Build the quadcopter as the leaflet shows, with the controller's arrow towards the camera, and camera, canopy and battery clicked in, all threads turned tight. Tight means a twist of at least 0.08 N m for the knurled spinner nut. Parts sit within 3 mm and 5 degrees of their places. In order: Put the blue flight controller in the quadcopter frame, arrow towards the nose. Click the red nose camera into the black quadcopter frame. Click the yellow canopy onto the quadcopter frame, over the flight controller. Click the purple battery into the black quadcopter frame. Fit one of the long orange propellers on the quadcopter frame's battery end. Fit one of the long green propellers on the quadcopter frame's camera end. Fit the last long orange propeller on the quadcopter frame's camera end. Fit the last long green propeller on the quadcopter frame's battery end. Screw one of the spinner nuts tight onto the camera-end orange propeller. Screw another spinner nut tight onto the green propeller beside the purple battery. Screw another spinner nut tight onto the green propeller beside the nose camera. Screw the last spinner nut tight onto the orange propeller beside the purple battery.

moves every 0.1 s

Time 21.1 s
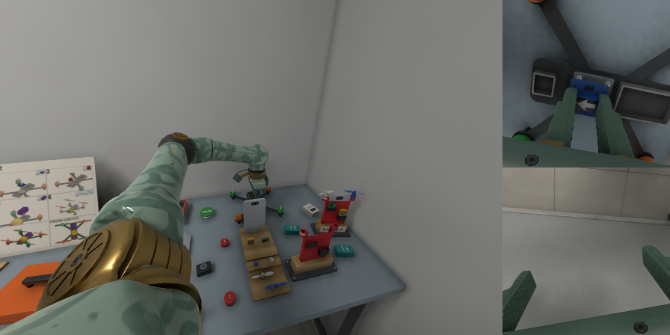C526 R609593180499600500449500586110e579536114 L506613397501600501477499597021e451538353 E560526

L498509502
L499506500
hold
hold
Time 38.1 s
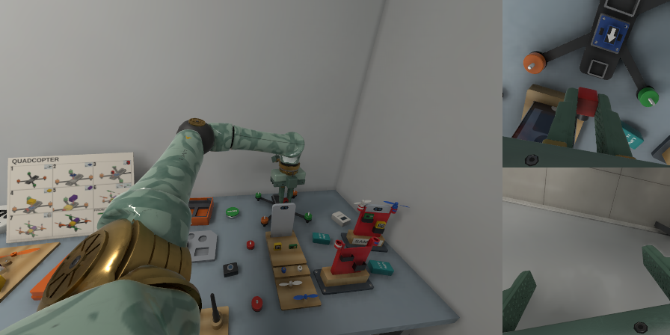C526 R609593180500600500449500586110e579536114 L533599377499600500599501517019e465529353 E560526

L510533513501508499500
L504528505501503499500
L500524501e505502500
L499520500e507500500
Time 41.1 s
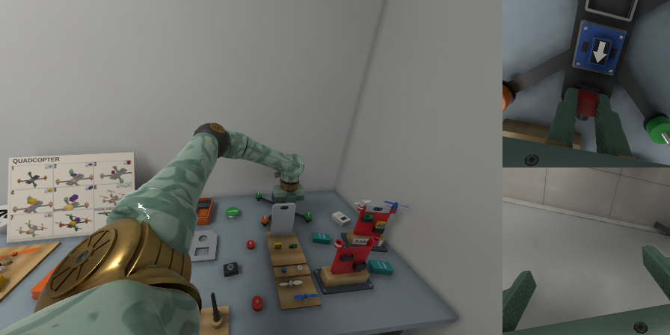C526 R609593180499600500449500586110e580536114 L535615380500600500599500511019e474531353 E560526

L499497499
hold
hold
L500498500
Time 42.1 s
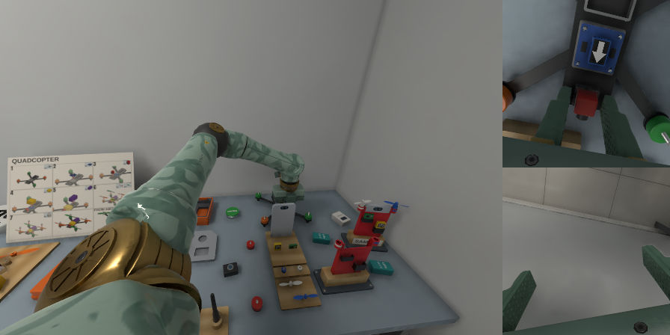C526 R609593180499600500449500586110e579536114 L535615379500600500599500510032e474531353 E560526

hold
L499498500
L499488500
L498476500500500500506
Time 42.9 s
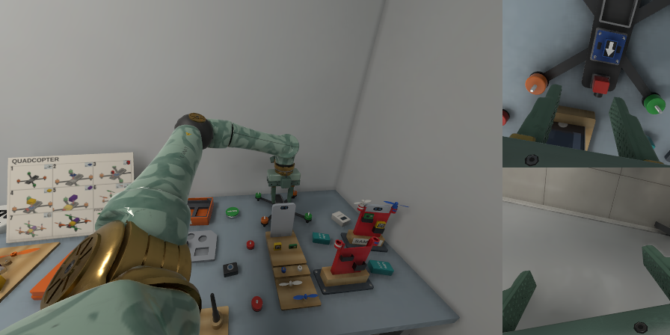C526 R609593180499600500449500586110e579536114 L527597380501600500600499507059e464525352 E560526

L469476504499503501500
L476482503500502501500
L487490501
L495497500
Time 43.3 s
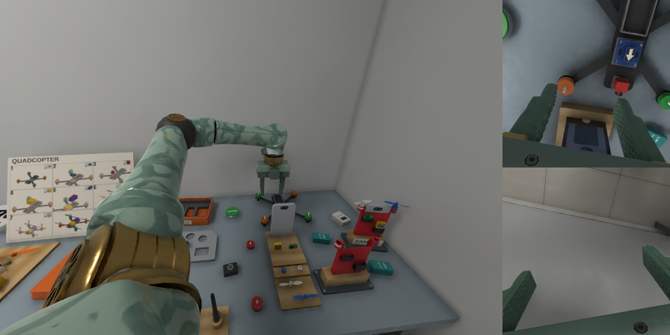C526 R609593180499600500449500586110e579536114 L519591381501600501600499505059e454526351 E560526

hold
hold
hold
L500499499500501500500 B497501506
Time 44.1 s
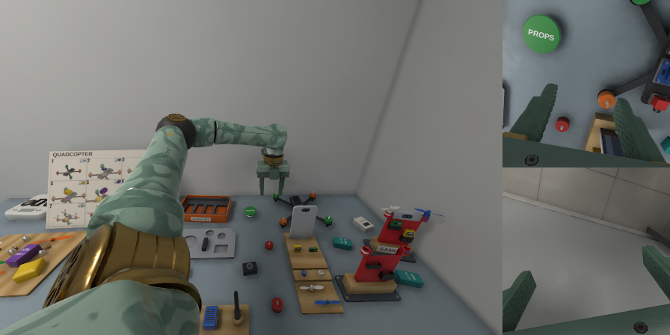C526 R609593180499600500449500586110e579536112 L519591381500600500600500504059e458526352 E560526

B469503562
B465504569
B462504574
B461504578
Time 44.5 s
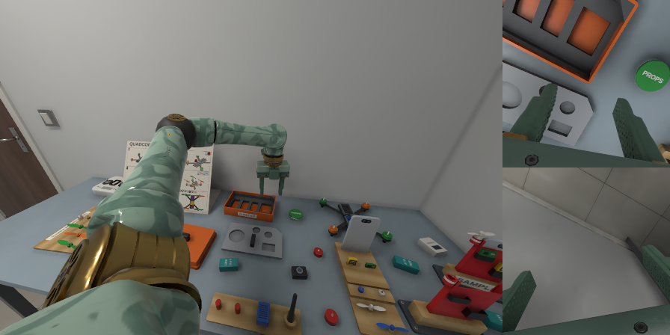C526 R609593180499600500449500586110e579536111 L519591381500600500600500504059e460526352 E560526

B460503580
B460503580
B462504576
B465504571
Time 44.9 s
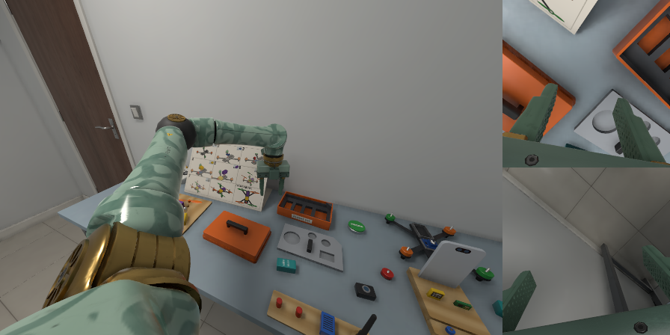C526 R609593180500600500449500586110e579536112 L519591381500600500600500504059e459526352 E560526

B468503564
B472503556
B477503545
B483502534
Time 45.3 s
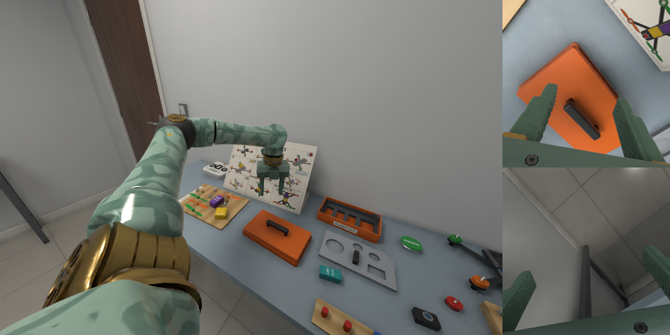C526 R609593180500600500449500586110e579536113 L519591381500600500600500504059e457526352 E560526

B489502522
B496501509
hold
hold
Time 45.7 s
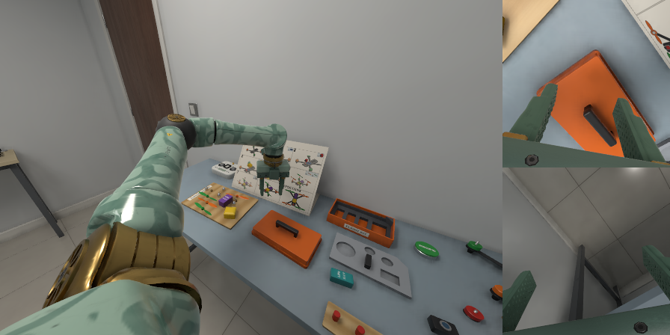C526 R609593180499600500449500586110e579536114 L519591381500600500600500504059e453526351 E560526

hold
hold
hold
hold
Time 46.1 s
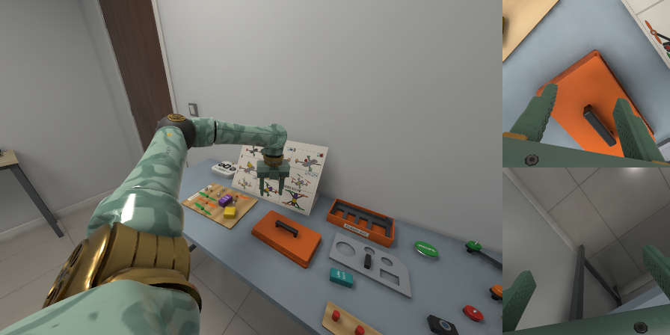C526 R609593180499600500449500586110e579536114 L519591381500600500600500504059e454526351 E560526

L483503502500501500500
L463507504500503500500
L447511506500504500500
L441513507500505500500
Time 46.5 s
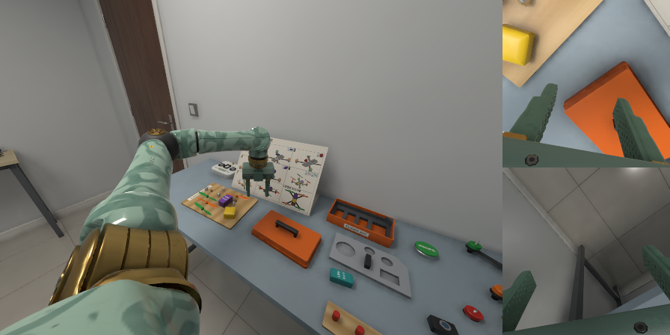C526 R609593180499600500449500586110e580536114 L503595384500600500600500500059e442534350 E560526

L440514508500505500500
L441516508501505500500e464567478
L452522506501504501500e477552479
L464528504e485537482
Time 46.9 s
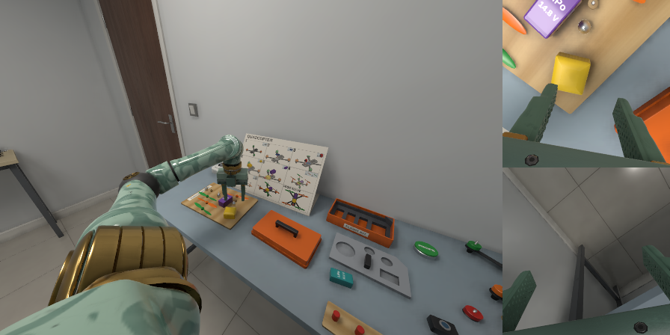C526 R609593180500600500449500586110e580536114 L481603386501600501600499494059e427561342 E560526

L482529502500501501500
L493526501
L499515500
hold
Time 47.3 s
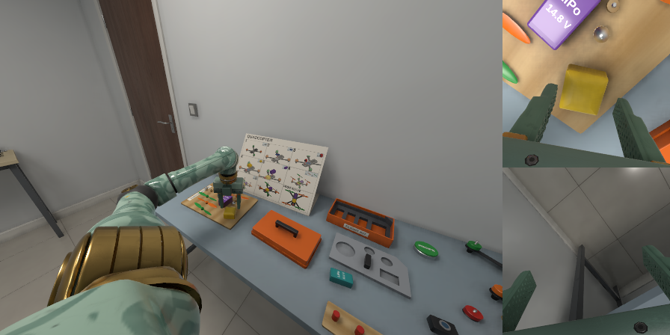C526 R609593180499600500449500586110e579536114 L478612387500600500600500494059e425569338 E560526

L500500500
hold
L499501500
L498506498500501500500
L497513497
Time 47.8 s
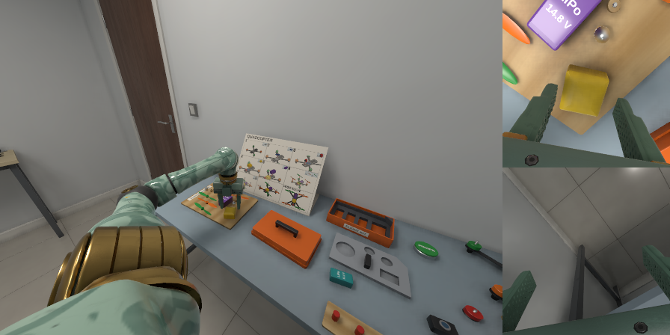C526 R609593180499600500449500586110e579536114 L478613387500600501600500493059e425569338 E560526

L498517498
L499516499
L500509500
hold
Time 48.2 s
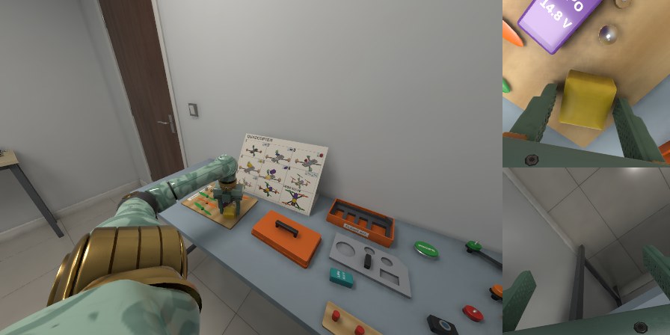C526 R609593180499600500449500586110e579536114 L477619386500600500600500493059e425573336 E560526

hold
L500500499500500500460
L500500499500500500460
L499500500500500500460
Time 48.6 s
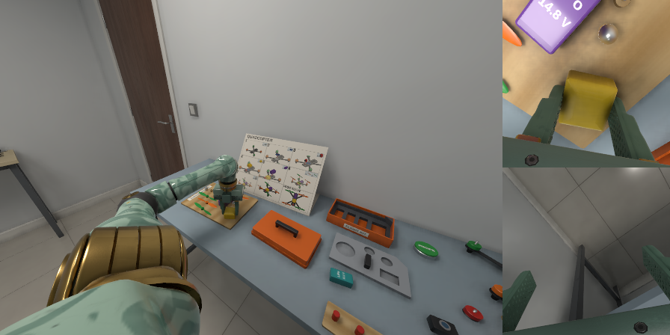C526 R609593180499600500449500586110e579536114 L477619386500600500600500493045e425573336 E560526

L499499500500500500490
L500499500500500500490
L500499500500500500490
hold
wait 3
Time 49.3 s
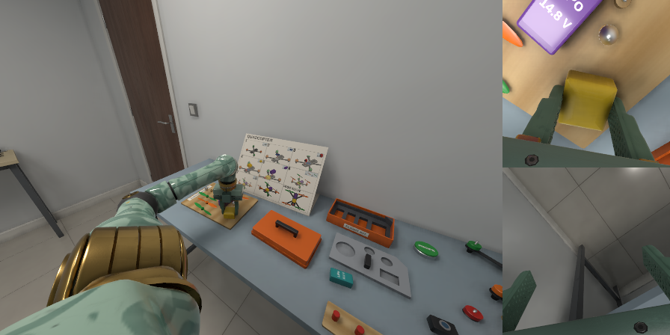C526 R609593180499600500449500586110e579536114 L477619386500600500600500493045e425573336 E560526

L500487499
L500473499
L502463497500499500500
L505459494500498500500
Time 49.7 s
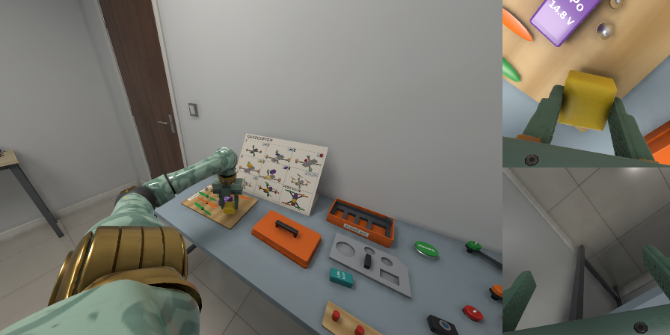C526 R609593180500600500449500586110e580536114 L478610386500600501600500493045e424568338 E560526

L511458486499496500500
L517461480499495500500
L517469479499495501500
L514478483499496501500
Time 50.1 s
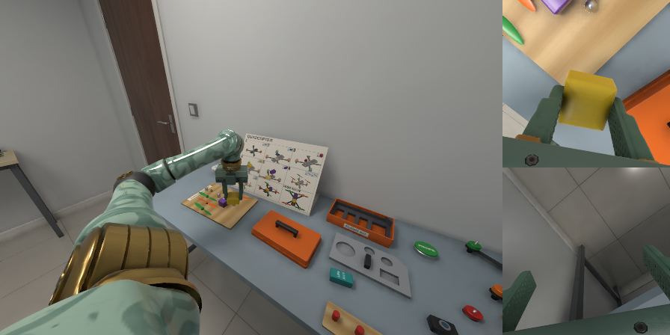C526 R609593180499600500449500586110e579536114 L484594379500600501600500499045e425559341 E560526

L508489490499497500500
hold
hold
hold
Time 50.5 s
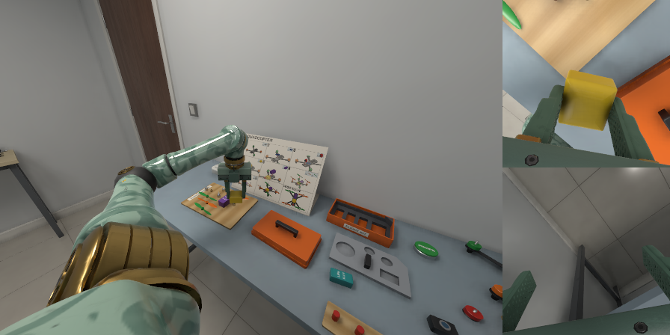C526 R609593180499600500449500586110e580536114 L486591376500600500600500502045e425557342 E560526

B501500498
B503499494
L500499500 B506499487
B510498480
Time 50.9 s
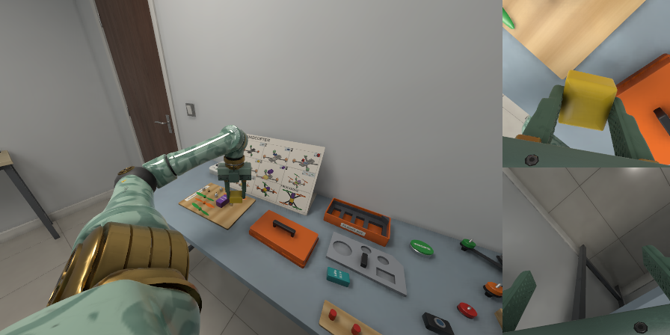C526 R609593180500600500449500586110e580536114 L486591376500600500600500502045e425557342 E560526

B513497473
B517496466
B519496460
B522496454
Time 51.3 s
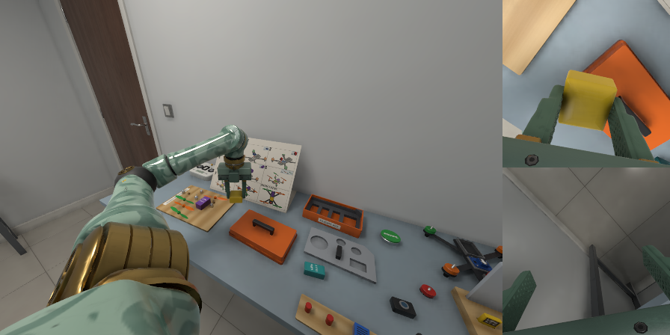C526 R609593180500600500449500586110e580536114 L486591376500600500600500502045e425556342 E560526

B524495450
B526494446
B528493443
B529493439
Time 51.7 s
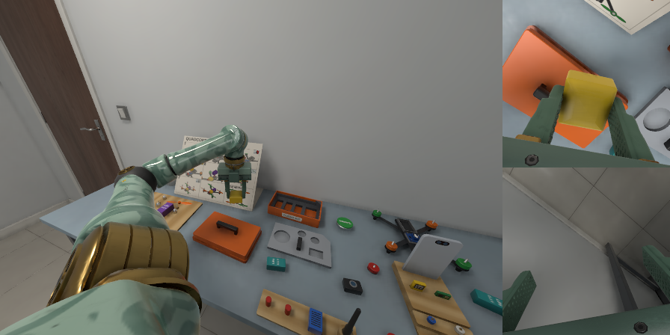C526 R609593180500600500449500586110e580536114 L486591376500600500600500502045e425556342 E560526

B530493438
B531493436
B531493436
B531492436
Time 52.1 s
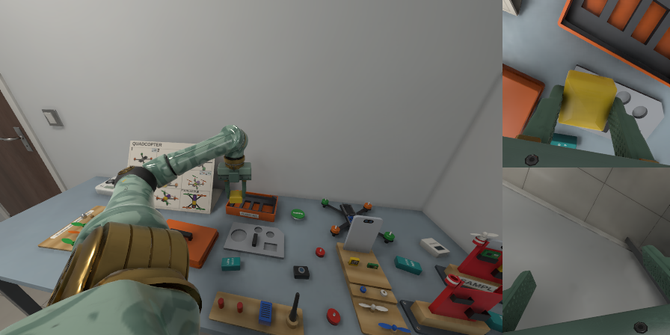C526 R609593180499600500449500586110e579536114 L486591376500600500600500502045e425556342 E560526

B530492438
B529493439
B527494443
B526494446
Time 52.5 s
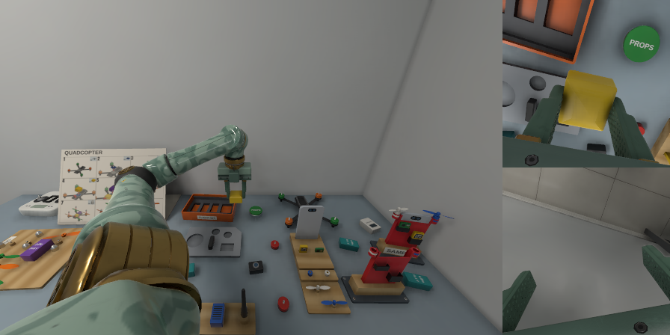C526 R609593180499600500449500586110e579536114 L486591376500600500600500502045e425556342 E560526

B524495451
B522495456
B519496461
B516497467
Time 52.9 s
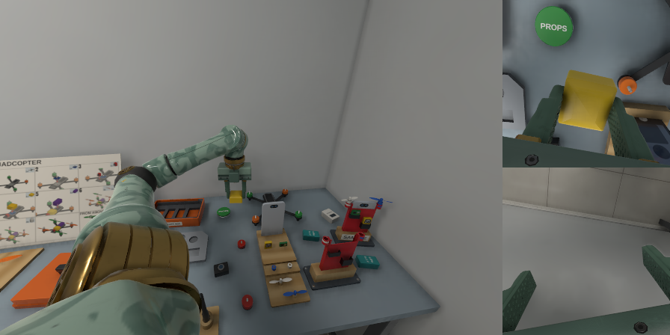C526 R609593180499600500449500586110e579536114 L486591376500600500600500502045e425556342 E560526

B512498474
B509498481
B506498488
hold
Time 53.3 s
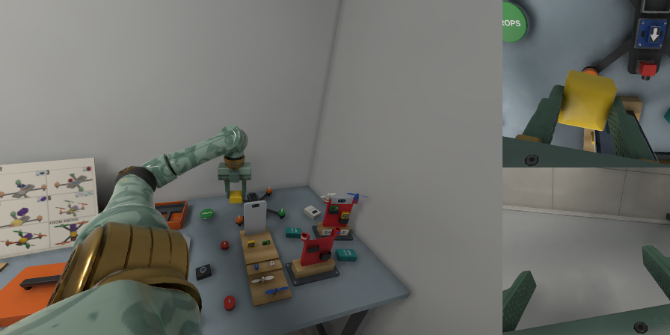C526 R609593180499600500449500586110e579536114 L486591376500600500600500502045e425556342 E560526

hold
hold
hold
hold
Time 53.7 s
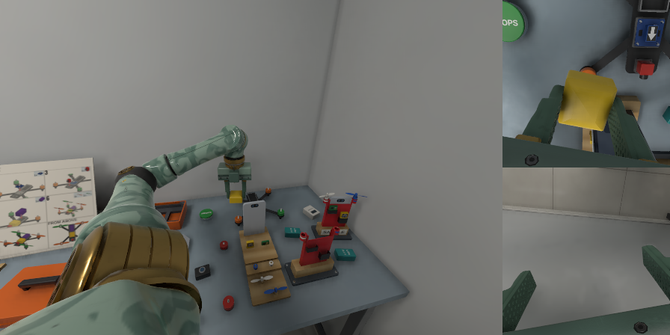C526 R609593180500600500449500586110e580536114 L486591376500600500600500502045e425557342 E560526

L510503509500497500500
L520506520500493500500
L529509530500491500500
L533510534501489499500
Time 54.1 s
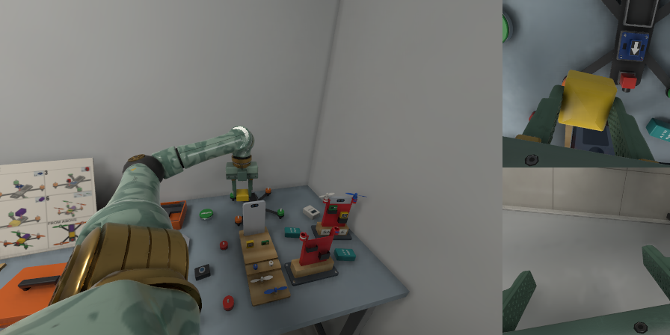C526 R609593180500600500449500586110e580536114 L493594383500600499599501510045e432547346 E560526

L531513534502489499500
L527516530502491499500
L517520519501495499500
L507522508
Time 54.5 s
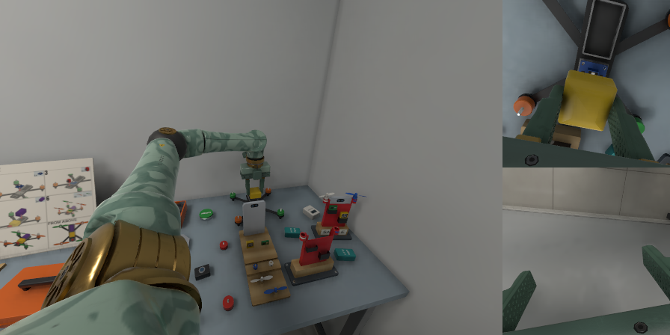C526 R609593180499600500449500586110e579536114 L504600395500600500598500522045e447534351 E560526

L501522501501499499500e502507502
L499519499e502507502
L500512499e502504502
Le501502501
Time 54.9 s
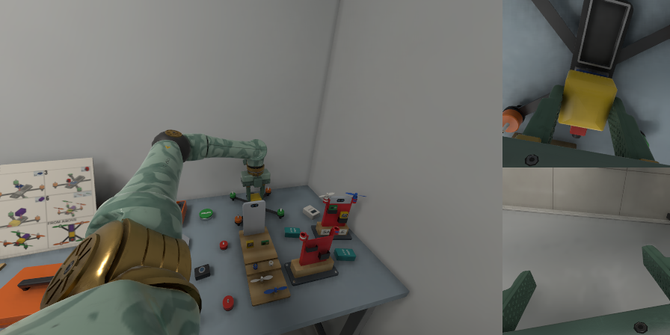C526 R609593180500600500449500586110e579536114 L505608395500600501597500523045e448536352 E560526

L500500500500500500500
hold
L500500500
L501504499
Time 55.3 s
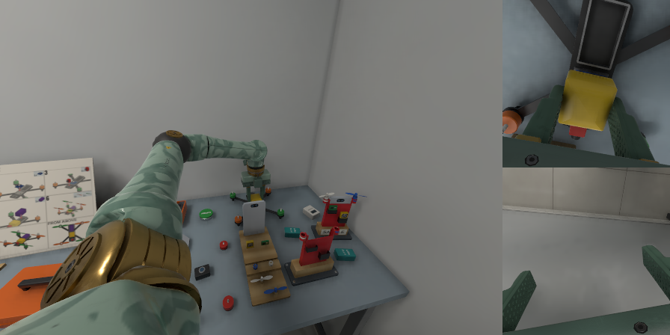C526 R609593180499600500449500586110e579536114 L505608395500600501597500523045e448536352 E560526

L502509498
L501511498
L500511499
L499511500
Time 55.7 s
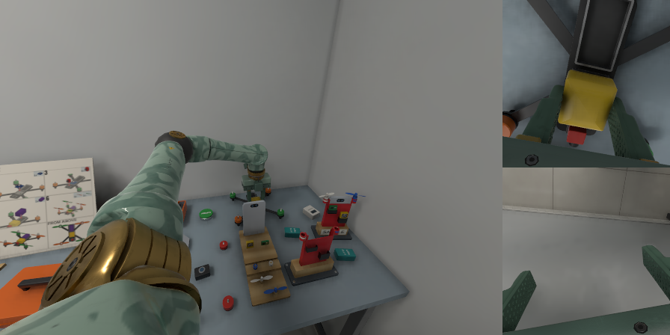C526 R609593180499600500449500586110e579536114 L505613395500600500597500523045e450537352 E560526

L500510500
L500509500
L500507500
L499510500
